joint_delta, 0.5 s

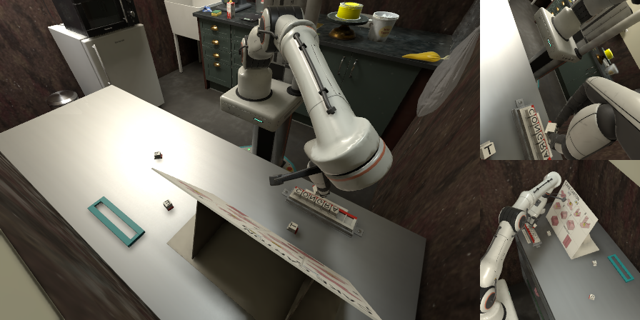R joints -42 55 46 -42 152 123, 448 461 116, -18 24 -96, -84 -55 2, 5, tips 21 47 176, 23 82 178, 9 63 89, -14 60 80, -31 59 72. Torso joints 512. Base. Camera 869 496 585, -57 -40 -72, -58 81 1

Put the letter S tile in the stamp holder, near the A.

R533458639986136783495t501513496i502487495m500500500r500500500l501499501 B500500500
